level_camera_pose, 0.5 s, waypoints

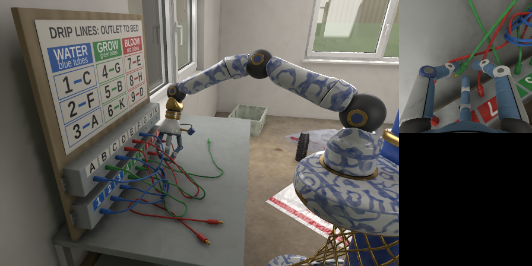R -126 484 871, -15 92 -35, -82 -32 -47, 28, tips 0 -21 146, 20 11 147, -19 11 147. Base. Camera 529, 0 40 92, 100 0 0
R469621468485592465418468453028t500500500i500500500m500500500 B500500500

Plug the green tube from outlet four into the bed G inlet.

R468622467496596473416482448029t500499501i500501500m501500500
